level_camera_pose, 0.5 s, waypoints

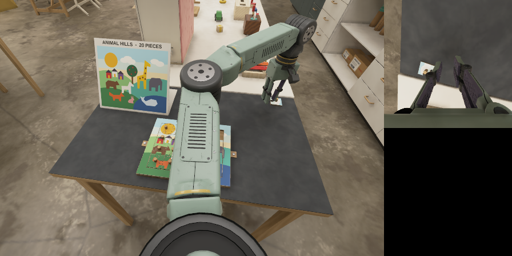R 310 453 558, 0 100 -2, -99 -1 -16, 26. Base. Camera 528, 0 75 66, 100 0 0
R577613389500600498401499484026 B500500500

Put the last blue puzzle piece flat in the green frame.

R592613397500600500401500485026
